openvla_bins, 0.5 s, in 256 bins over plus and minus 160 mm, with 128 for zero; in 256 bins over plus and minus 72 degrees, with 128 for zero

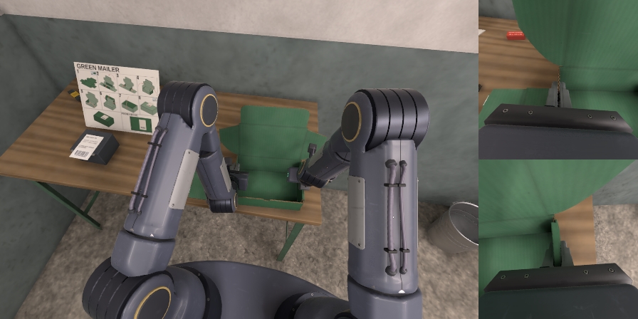R 222 69 870, 6 14 99, 99 10 -8, 9. L -13 27 870, 15 -41 90, 99 13 -10, 2. Base. Head 10 54. Camera 1582, 0 -59 -81

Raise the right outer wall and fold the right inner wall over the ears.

128 129 129 128 128 127 10 128 128 128 128 128 128 0 128 128 128 128 128
